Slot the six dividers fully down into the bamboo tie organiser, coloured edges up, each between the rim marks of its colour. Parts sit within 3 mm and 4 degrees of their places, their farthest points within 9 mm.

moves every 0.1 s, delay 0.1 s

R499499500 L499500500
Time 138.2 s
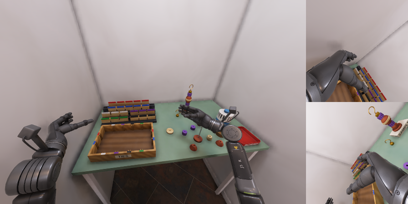C531 R542580359402483512509520598096t515488623i521606624m504606625r487607622l472604602e586631265 L422573336532514594595500468096t515512623i521394624m504394625r487393622l472396602e424634241

L504502501500502500500e495500497
L513506502501505499500e488499492
L526512504501510498500e491501487
L537518504501514497500e500505484
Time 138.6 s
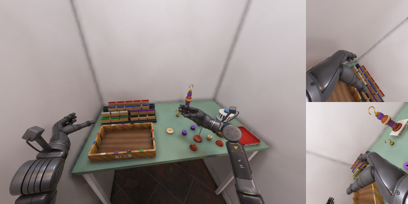C531 R542580359402482512509520598096t515488623i521606624m504606625r487607622l472604602e586631265 L426575336537514592593500463096t515512623i521394624m504394625r487393622l472396602e421633239

L546522502501517495500e506507481
L552525499501519493500e502506479
L554525495501520491500e502506478
L553525490500520490500e505506477
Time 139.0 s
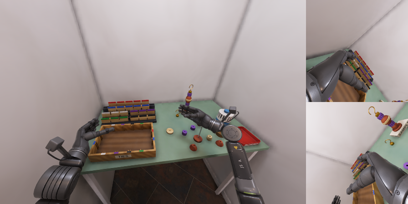C531 R542581359402482512509520598096t515488623i521606624m504606625r487607622l472604602e586631265 L448584336559508580580493441096t515512623i521394624m504394625r487393622l472396602e422636232

L550523487500518489500e507506477
L547520484500516488500e507505478
L539517484500514488500
L532514485499512489500
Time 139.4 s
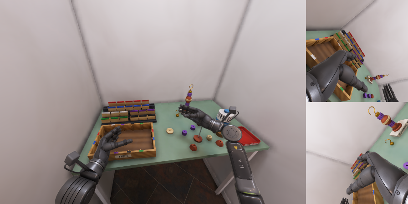C531 R542580359402482512509520598096t515488623i521606624m504606625r487607622l472604602e586631265 L472594328579495561559480421096t515512623i521394624m504394625r487393622l472396602e426639221

L524510487499509491500
L517507490499507493500
L510504494
hold
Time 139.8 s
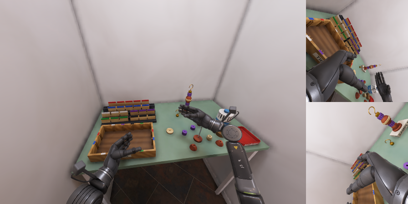C531 R542580359402482512509520598096t515488623i521606624m504606625r487607622l472604602e586631265 L480597324584488553548474416096t515512623i521394624m504394625r487393622l472396602e427639217

hold
hold
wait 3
L498499501
hold
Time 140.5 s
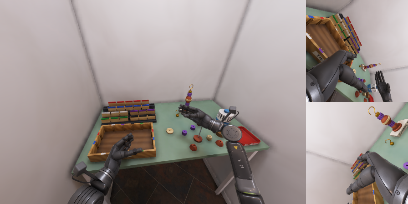C531 R542580359402482512509520598096t515488623i521606624m504606625r487607622l472604602e586631265 L480597323584488552548474416096t515512623i521394624m504394625r487393622l472396602e427639216

hold
hold
R499496500e507494498 L499497500e506498498
R499489500e516482495 L499489500e519493495
R499480499e521471494 L499480499e528486493
